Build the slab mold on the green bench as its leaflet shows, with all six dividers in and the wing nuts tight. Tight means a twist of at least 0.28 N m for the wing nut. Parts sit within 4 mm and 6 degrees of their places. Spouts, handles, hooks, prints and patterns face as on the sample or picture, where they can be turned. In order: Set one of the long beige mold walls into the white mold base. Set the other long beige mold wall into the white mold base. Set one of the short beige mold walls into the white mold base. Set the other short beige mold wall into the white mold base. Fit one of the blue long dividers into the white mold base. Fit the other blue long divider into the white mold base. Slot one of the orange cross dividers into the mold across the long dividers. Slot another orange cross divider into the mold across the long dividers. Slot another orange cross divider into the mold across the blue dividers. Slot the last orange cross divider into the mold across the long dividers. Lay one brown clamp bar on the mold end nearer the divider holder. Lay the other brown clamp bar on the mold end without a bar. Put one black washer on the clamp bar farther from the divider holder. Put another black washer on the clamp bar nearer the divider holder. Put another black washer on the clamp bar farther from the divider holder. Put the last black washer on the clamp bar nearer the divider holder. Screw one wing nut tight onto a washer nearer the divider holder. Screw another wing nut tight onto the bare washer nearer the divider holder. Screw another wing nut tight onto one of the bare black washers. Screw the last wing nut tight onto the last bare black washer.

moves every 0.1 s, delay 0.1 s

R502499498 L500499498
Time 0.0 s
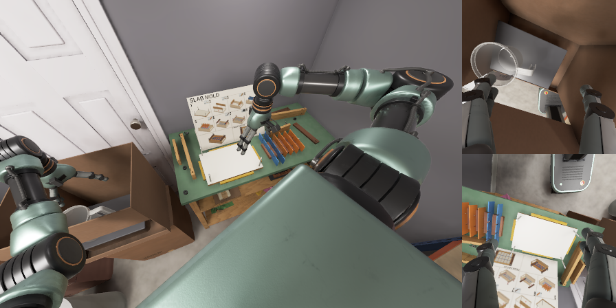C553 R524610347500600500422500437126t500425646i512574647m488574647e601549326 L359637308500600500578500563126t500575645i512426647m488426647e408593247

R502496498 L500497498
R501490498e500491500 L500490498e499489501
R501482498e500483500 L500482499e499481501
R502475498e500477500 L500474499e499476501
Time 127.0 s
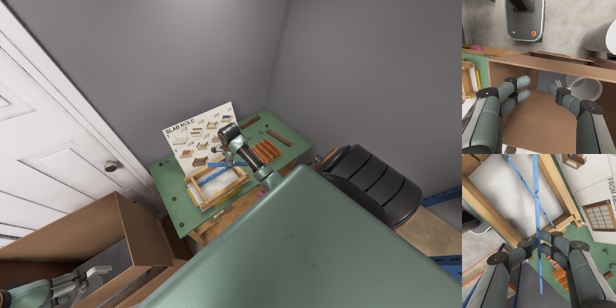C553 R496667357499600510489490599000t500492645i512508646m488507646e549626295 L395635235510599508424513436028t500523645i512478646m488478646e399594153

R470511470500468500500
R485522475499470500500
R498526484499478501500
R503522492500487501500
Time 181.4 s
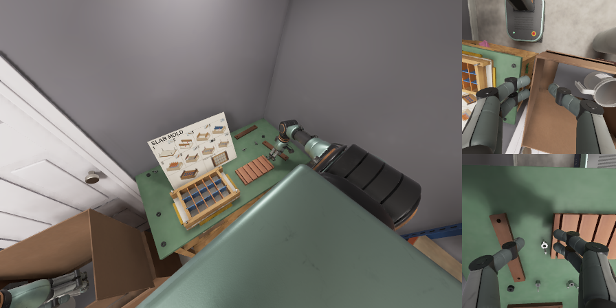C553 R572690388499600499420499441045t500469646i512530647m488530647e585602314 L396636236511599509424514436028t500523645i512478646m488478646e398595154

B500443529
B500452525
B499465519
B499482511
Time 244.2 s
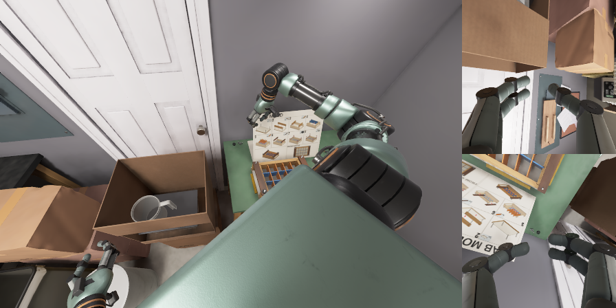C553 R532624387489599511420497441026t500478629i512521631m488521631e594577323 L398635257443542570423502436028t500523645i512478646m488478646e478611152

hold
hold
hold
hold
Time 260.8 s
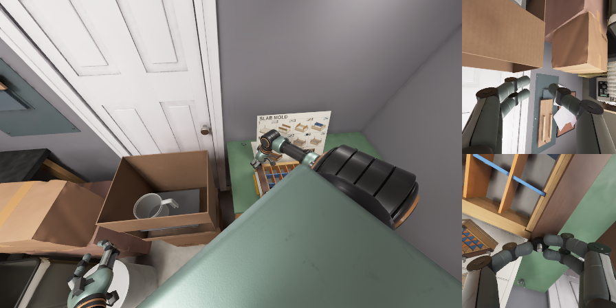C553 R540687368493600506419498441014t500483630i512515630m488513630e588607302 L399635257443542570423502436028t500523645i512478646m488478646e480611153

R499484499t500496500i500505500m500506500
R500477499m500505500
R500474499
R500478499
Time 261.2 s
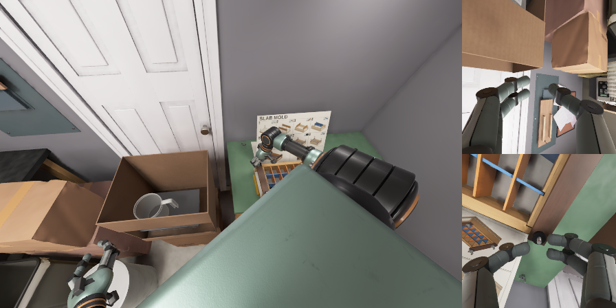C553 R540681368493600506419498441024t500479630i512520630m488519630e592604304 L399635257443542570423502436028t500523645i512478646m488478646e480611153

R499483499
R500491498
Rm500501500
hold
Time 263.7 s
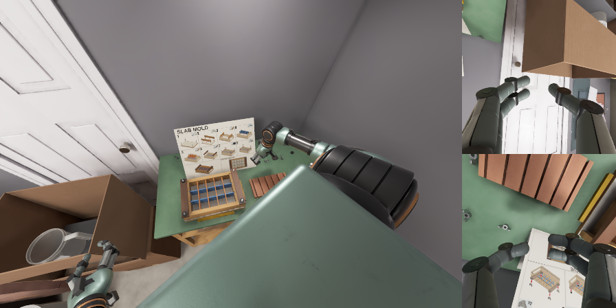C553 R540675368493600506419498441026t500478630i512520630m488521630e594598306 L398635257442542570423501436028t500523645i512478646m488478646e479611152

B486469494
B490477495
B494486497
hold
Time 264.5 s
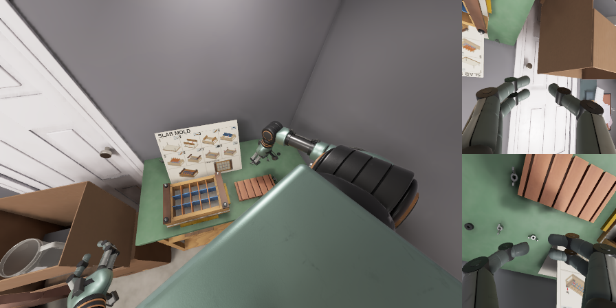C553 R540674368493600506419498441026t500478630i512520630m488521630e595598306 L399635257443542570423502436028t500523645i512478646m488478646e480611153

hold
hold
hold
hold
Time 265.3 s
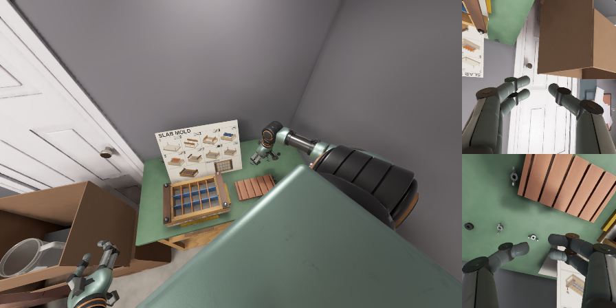C553 R540675368493600506419498441026t500478630i512520630m488521630e595598306 L399635257443542570423502436028t500523645i512478646m488478646e481611153

R500523499e500523499 L500523499e500522500
R500526499e497526498 L500525499e500522500
R499524499e498525498 L499524499e500521500
R499521499e499523500 L499522499e500521500
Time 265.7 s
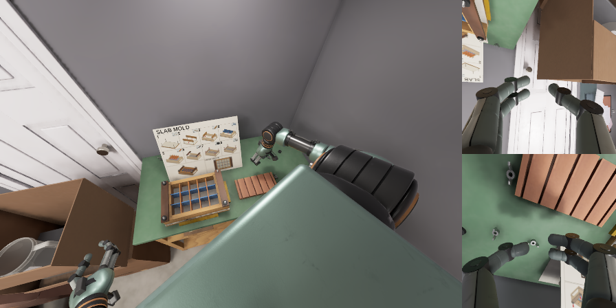C553 R540676368493600506419498441026t500478630i512520630m488521630e594599306 L399636257443542570423502436028t500523645i512478646m488478646e480611153

R500518499e501519501 L500519499e500521500
R500520499e501521500 L500521498e500521500
R500521499e500522500 L500521498e500522500
R500520499e500521501 L500520499e500522500
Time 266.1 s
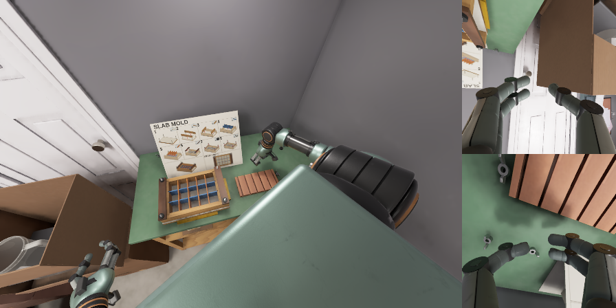C553 R540676368493600506419498441026t500478630i512520630m488521630e594600306 L399637257443542570423502436028t500523645i512478646m488478646e481611153

R500515499e503517502 L500516499e500522500
R499508499e504510503 L499509499e499516500
hold
hold
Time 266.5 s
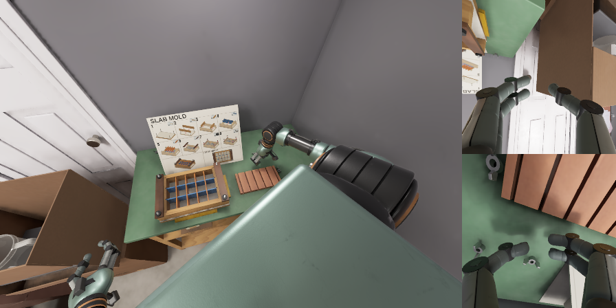C553 R540675368493600506419498441026t500478630i512520630m488521630e595598306 L399635257443542570423502436028t500523645i512478646m488478646e481611153

hold
hold
R507498505500506500500
R515497512499513500500 L500500499
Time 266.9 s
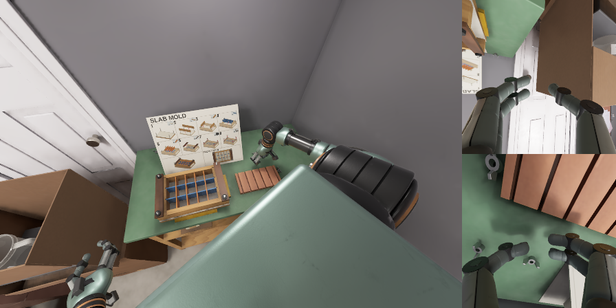C553 R540674368493600506419498441026t500478630i512520630m488521630e595598307 L399635257443542570423502436028t500523645i512478646m488478646e480611153

R525497520498520500500
R530496526498526500500
R534496529498529500500
R534495529498530500500
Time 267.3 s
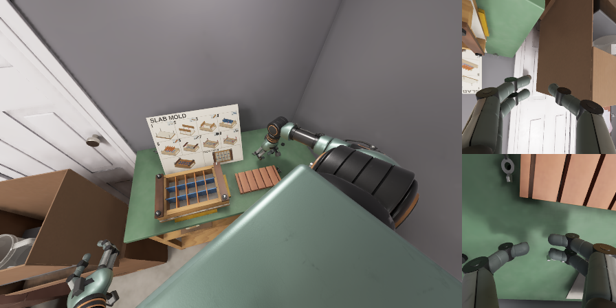C553 R549674376494600505407497464026t500478630i512520630m488521630e597593310 L399635257443542570423502436028t500523645i512478646m488478646e480611153

R535495529498530500500
R535494529498530500500
R535495529498529499500
R534495529498529499500
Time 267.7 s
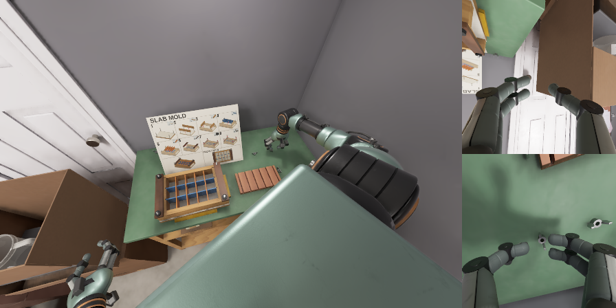C553 R564672388496600504400496506026t500478630i512520630m488521630e595591315 L399635257443542570423502436028t500523645i512478646m488478646e480611153

R532496527498528499500
R531496525499526499500
R520502516499517500500
R511506508500509500500
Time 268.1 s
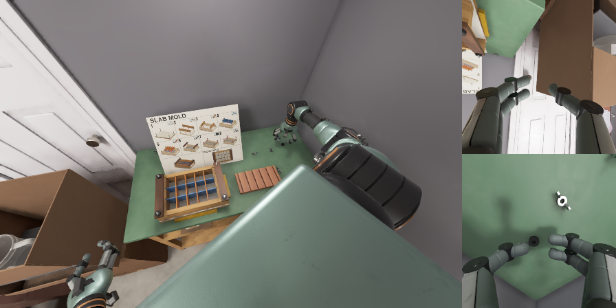C553 R578671400498600501411497545026t500478630i512520630m488521630e586592322 L399635257443542570423502436028t500523645i512478646m488478646e480611153

R504505502
R501501500501501499500
hold
hold
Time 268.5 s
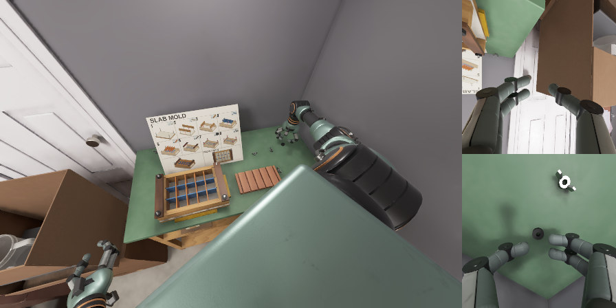C553 R581673402497600501415497552026t500478630i512520630m488521630e582593325 L399635257443542570423502436028t500523645i512478646m488478646e480611153

hold
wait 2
R499499498
hold
hold
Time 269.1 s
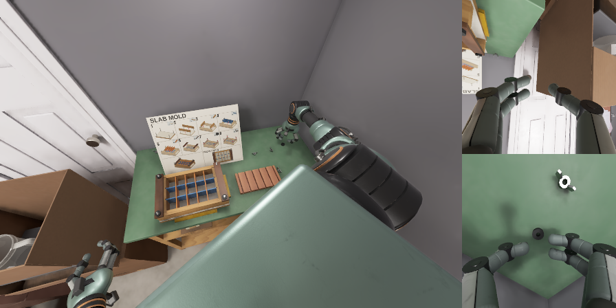C553 R580673402498600502415497552026t500478630i512520630m488521630e582593324 L399635257443542570423502436028t500523645i512478646m488478646e480611153

R500498499
hold
R500503499
R500513498
R499520498
R499521498
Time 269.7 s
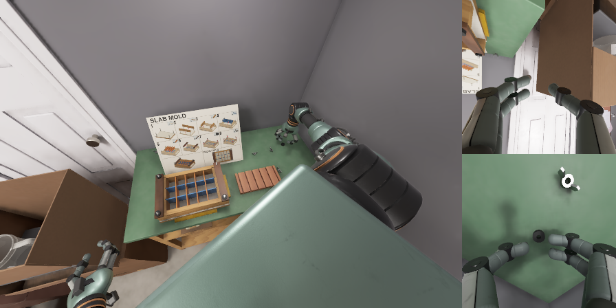C553 R581677402498600501415497552026t500478630i512520630m488521630e581594325 L399635257443542570423502436028t500523645i512478646m488478646e480611153

R499516499
R500510499
R500505499
hold
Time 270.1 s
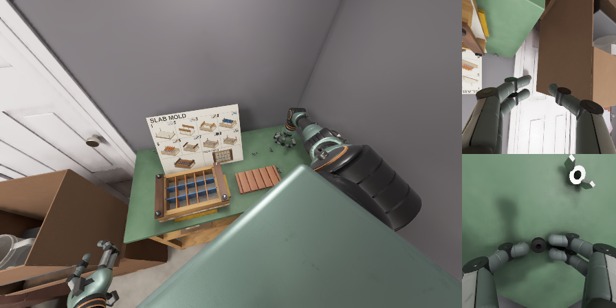C553 R580683402498600501415497552026t500478630i512520630m488521630e575596327 L399635257443542570423502436028t500523645i512478646m488478646e480611153

R499500498500500500500
hold
Rt500500501
R499499499t500505500i500495500m500495500
hold
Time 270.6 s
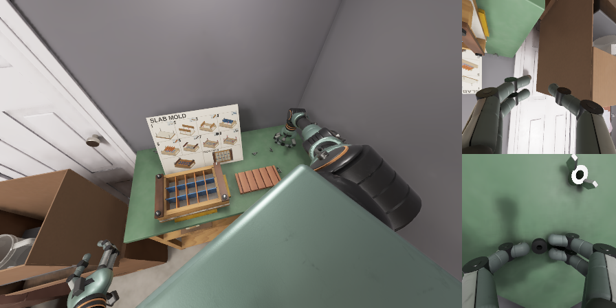C553 R580683402498600501415498552025t500478629i512520630m488521630e575596327 L399635257443542570423502436028t500523645i512478646m488478646e480611153

Ri500495500
Rt500503501i500495500m500495500
Ri500495500m500495500
R500500499t500499501i500495500
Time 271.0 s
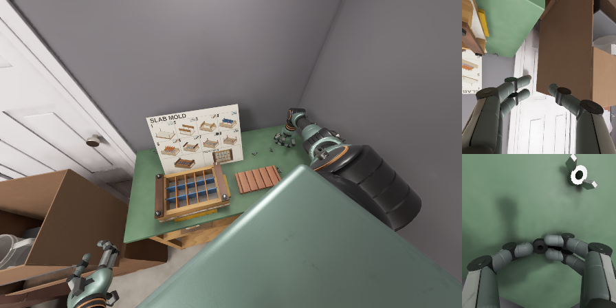C553 R580683402498600501415498552015t500483629i512515631m488515631e575596327 L399635257443542570423502436028t500523645i512478646m488478646e480611153

Rt500499500i500500499m500500499
R500500499t500501499i500499499m500499499
Rt500504498i500498498m500498498
Rm500497498
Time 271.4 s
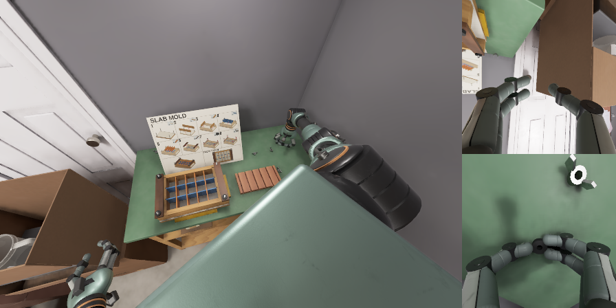C553 R580683402498600501415497552014t500483629i512513630m488514630e575596327 L399635257443542570423502436028t500523645i512478646m488478646e481611153

Rt500505498i500496498m500496498
hold
Rt500504499
hold
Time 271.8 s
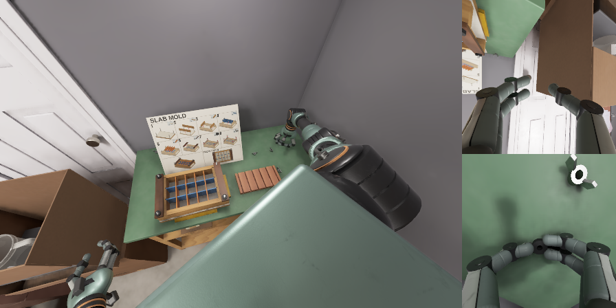C553 R580683402498600501415497552013t500484628i512513630m488514630e575596327 L399635257443542570423502436028t500523645i512478646m488478646e481611153

hold
R500497499 L500498499
R500492499e499492500 L500492499e500492500
R500484499e498484501 L500484499e500483500
R499475499e500477500 L499476498e499477499
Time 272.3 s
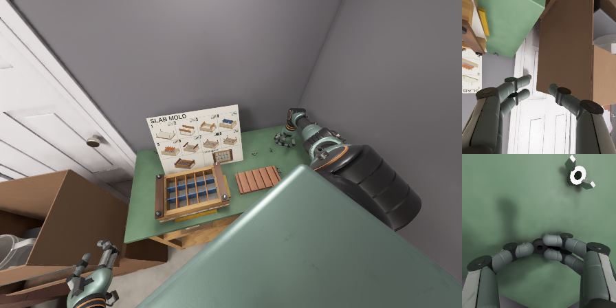C553 R580683402498600501415497552013t500484629i512513630m488514630e575597327 L399634257443542570423502436028t500523645i512478646m488478646e481612153

R499470498e505476498 L499472498e499477500
R500471498e504477498 L499473498e500478500
R500474498e501477500 L500475498e501478501
R500477498e499478500 L500477499e501477500
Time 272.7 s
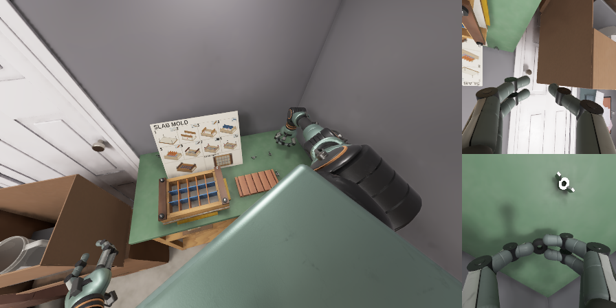C553 R580682402498600501415497552013t500484629i512513630m488514630e576597327 L399633257443542570423502436028t500523645i512478646m488478646e480613153

R500476499e499477500 L500477499e501477500
R499476499e499478500 L499477499e500478500
R499477499e498478501 L499479498e500478500
R500483498e494479503 L500484498e501478500
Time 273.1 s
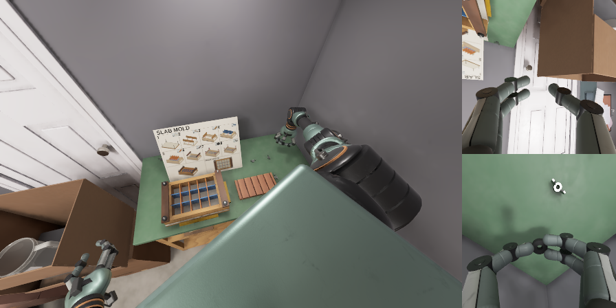C553 R580682402498600501415497552013t500484629i512513630m488514630e576597326 L399633257443542570423502436028t500523645i512478646m488478646e480613153

R500491498e494487503 L500492498e502485500
hold
hold
hold
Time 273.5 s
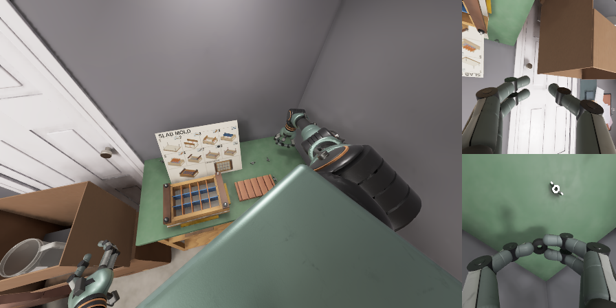C553 R580684402498600501415497552013t500484629i512513630m488514630e574596327 L399635257443542570423502436028t500523645i512478646m488478646e480611153

hold
R490497494
R479497488
R465496481
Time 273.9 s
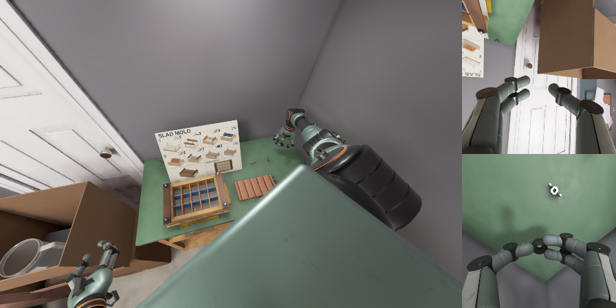C553 R578683401498600501415498552013t500484629i512513630m488514630e575597326 L399635257443542570423502436028t500523645i512478646m488478646e480611153

R457495477
R451495474
R450496474
R450496475
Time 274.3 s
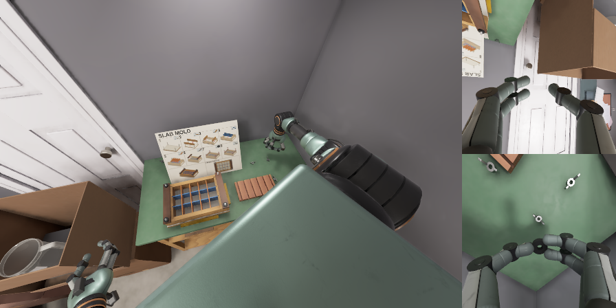C553 R560682392498600502415498552013t500484629i512513630m488514630e581601318 L399635257443542570423502436028t500523645i512478646m488478646e480611153

R451496475
R450496474
R450496475
R451495475
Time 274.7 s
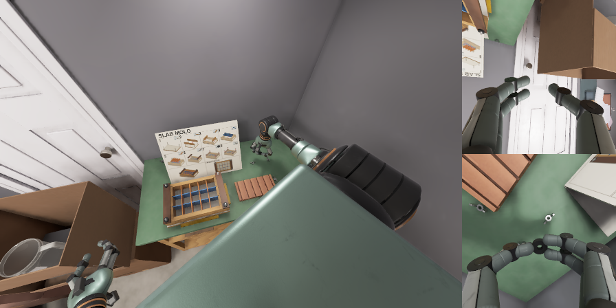C553 R540681382498600502415498552013t500484629i512513630m488514630e579608312 L399635257443542570423502436028t500523645i512478646m488478646e480611153

R450495475
R450495475
R450496474
R452496475
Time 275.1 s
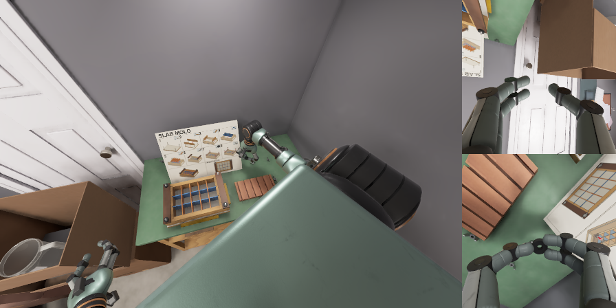C553 R520680372498600501415497552013t500484629i512513630m488514630e568616307 L399635257443542570423502436028t500523645i512478646m488478646e481611153

R451496475
R451496475
R452496475
R453496475
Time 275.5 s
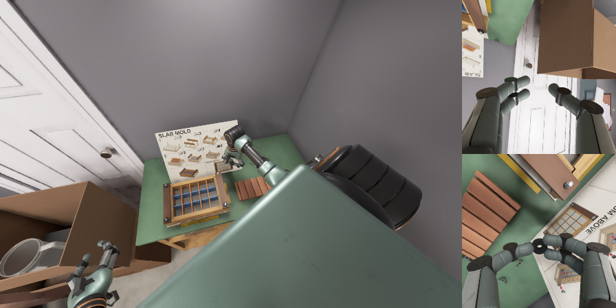C553 R500678362498600501415497552013t500484629i512513630m488514630e552624300 L399635257443542570423502436028t500523645i512478646m488478646e481611153

R458496478
R468497483
R479498488
R490499494
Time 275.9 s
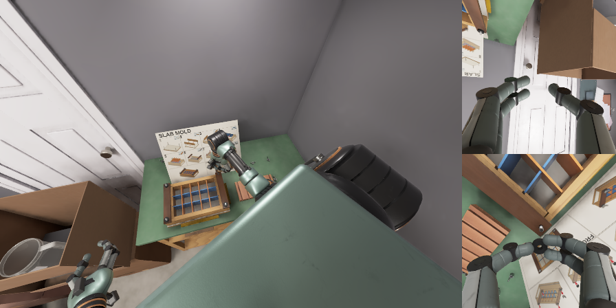C553 R484677355498600501415498552013t500484629i512513630m488514630e536627293 L399635257443542570423502436028t500523645i512478646m488478646e481611153

hold
hold
R501499499
R501500499
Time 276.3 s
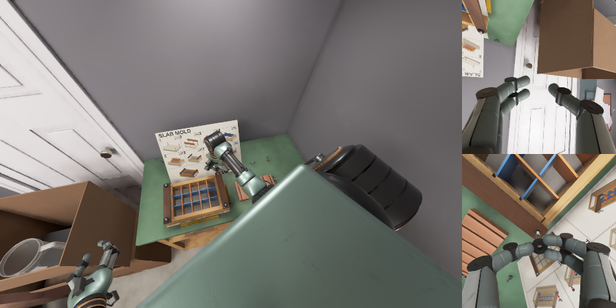C553 R482677354498600501415498552013t500484629i512513630m488514630e533627291 L399635257443542570423502436028t500523645i512478646m488478646e481611153

R501505497500500502500
R501510496499500504500
R501512496
R501510498500500502500
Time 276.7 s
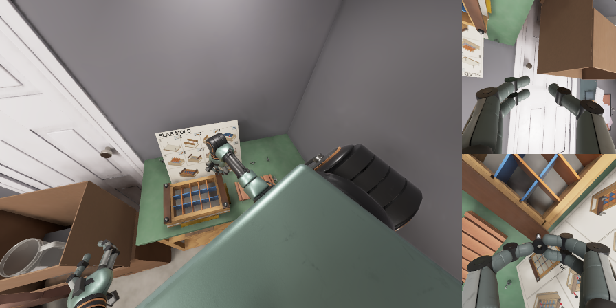C553 R482680353495600500415495552013t500484629i512513630m488514630e535627291 L399635257443542570423502436028t500523645i512478646m488478646e481611153

R500506498
hold
hold
hold
hold
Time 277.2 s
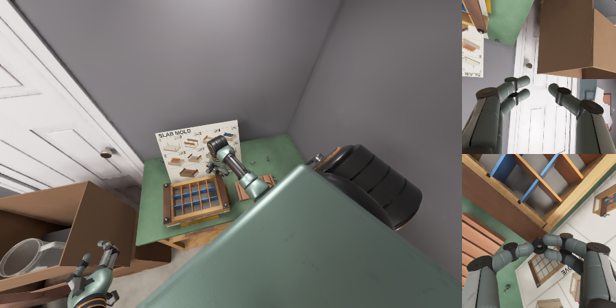C553 R482683352494600501415494552013t500484629i512513630m488514630e536627290 L399635257443542570423502436028t500523645i512478646m488478646e481611153

R501501499
R501504499
R501505499
R500504500
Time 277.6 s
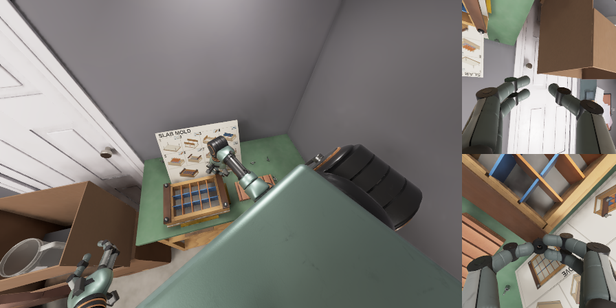C553 R482684352494600501415494552013t500484629i512513630m488514630e536627290 L399635257443542570423502436028t500523645i512478646m488478646e481611153

R500505499
R501505499
R501504499
R501503499
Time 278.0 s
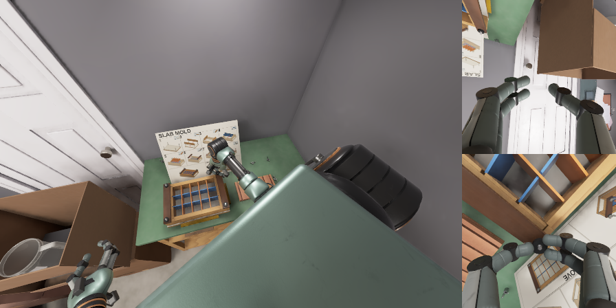C553 R482686352494600501415494552013t500484629i512513630m488514630e535627290 L399635257443542570423502436028t500523645i512478646m488478646e481611153

R500504499
R501504499
hold
R501500499
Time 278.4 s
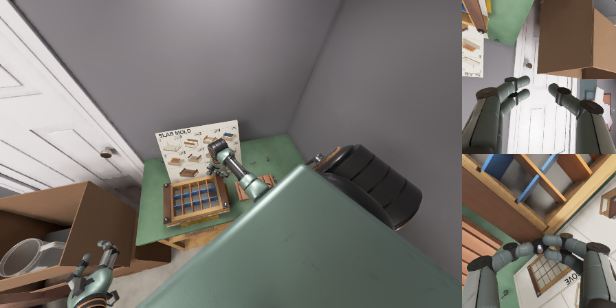C553 R482688352494600501415494552013t500484629i512513630m488514630e535627290 L399635257443542570423502436028t500523645i512478646m488478646e481611153

hold
hold
R501499499t500502499i500498499m500498499
Rt500499500i500499500m500499500
R501498499t500498500i500502500m500502500
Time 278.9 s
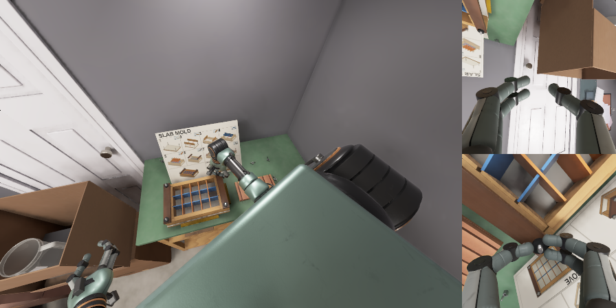C553 R482688352494600501415494552013t500484629i512513630m488514630e535627290 L399635257443542570423502436028t500523645i512478646m488478646e481611153

R501496499t500497500i500503500m500503500
R500489499t500496500i500505500m500505500
R502483500i500506500
R513481503m500503500
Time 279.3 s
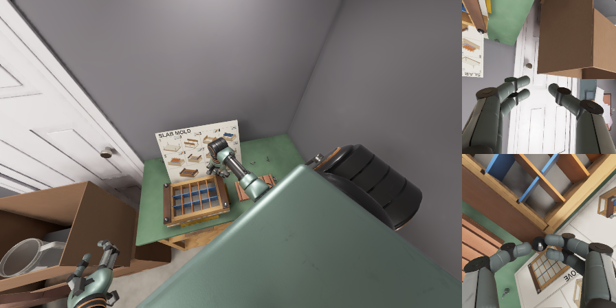C553 R482685352494600501415494552020t500480629i512517630m488518630e535627290 L399635257443542570423502436028t500523645i512478646m488478646e481611153

R526484506m500502500
R534492508
R534500508
R528503506
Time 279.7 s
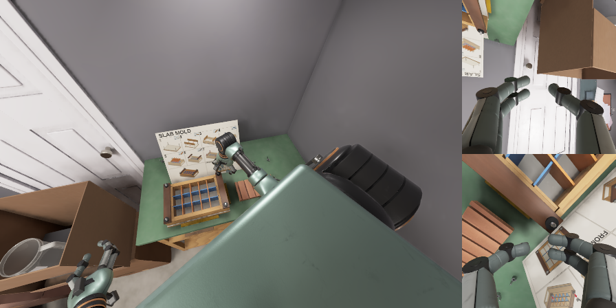C553 R493680355494600501415494552024t500479629i512520630m488520630e544627292 L399635257443542570423502436028t500523645i512478646m488478646e481611153

R519502504
R509500501
hold
R500499499
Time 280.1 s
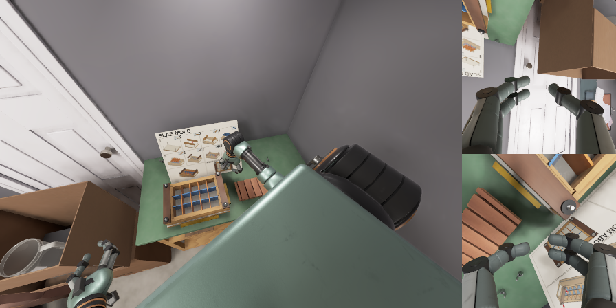C553 R499681357493600501415494552025t500479629i512520630m488520630e552626294 L399635257443542570423502436028t500523645i512478646m488478646e480611153

hold
hold
hold
R501500499
R501500500
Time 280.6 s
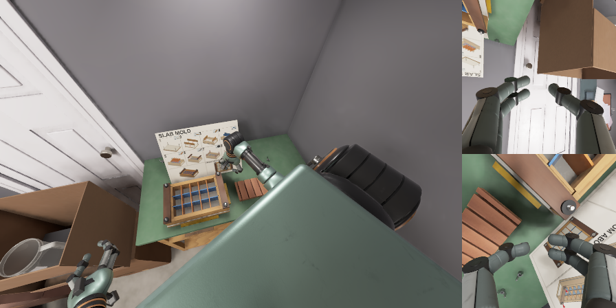C553 R499681357494600501415494552025t500479629i512520630m488520630e552626294 L399635257443542570423502436028t500523645i512478646m488478646e481611153

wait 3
Rt500498503i500502503m500502503
Rt500487512i500513511m500513511
Rt500470517i500533517m500533517
Rt500457514i500541514m500541514
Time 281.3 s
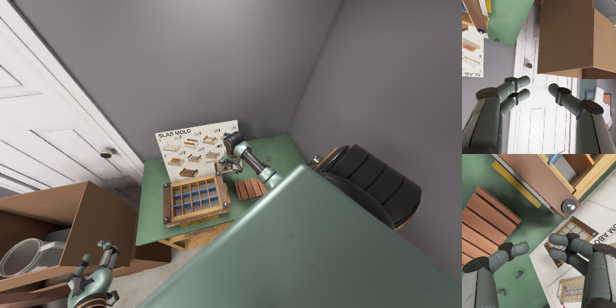C553 R499682357494600501415494552031t500476633i512524634m488524634e553626294 L399635257443542570423502436028t500523645i512478646m488478646e481611153

Rt500459505i500537506m500537506
hold
Rt500487498i500514498m500513498
Ri500507499
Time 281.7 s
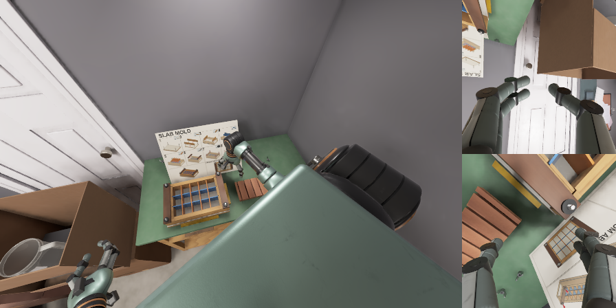C553 R499682357494600501415494552121t500429646i512567648m488567648e553626294 L399635257443542570423502436028t500523645i512478646m488478646e481611153

hold
hold
R502499500500501500500t500509500i500491500m500492500
R504499500500502500500t500512500i500488500m500488500
R506499502500503500500t500512500i500489500m500489500
